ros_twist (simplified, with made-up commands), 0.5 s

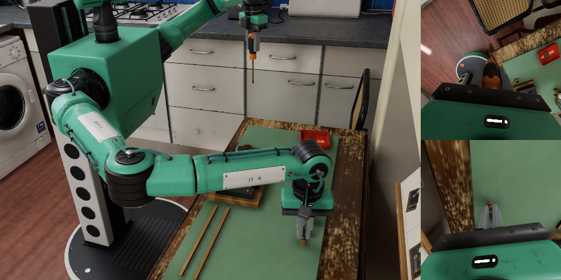R 726 -300 792, 0 1 -100, -97 -25 -1, 8. L 422 367 1022, 1 -1 -100, 81 -59 1, 31. Base. Camera 786 -1013 1469, -32 80 -51, 94 35 -5

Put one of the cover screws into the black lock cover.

right_twist: {linear: {x: 0.000, y: 0.000, z: 0.021}, angular: {x: -0.01, y: 0.01, z: 0.00}}
right_gripper: {position: 0.000}
left_twist: {linear: {x: 0.000, y: 0.000, z: 0.000}, angular: {x: 0.00, y: 0.00, z: 0.00}}
left_gripper: {position: 0.000}
cmd_vel: {linear: {x: 0.000, y: 0.000}, angular: {z: 0.000}}
